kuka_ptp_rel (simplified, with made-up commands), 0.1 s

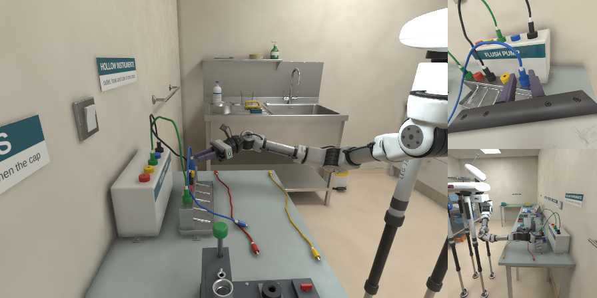R joints 86 56 -69 80 -67 44 -61, 834 -345 959, 91 37 -19, 38 -93 0, 26. Torso joints 668. Base. Camera 805 551 1325, -7 -94 -35, -100 7 1

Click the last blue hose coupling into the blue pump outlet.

PTP_REL {A1 2.76, A2 3.36, A3 -2.25, A4 3.55, A5 -2.71, A6 0.37, A7 6.31}
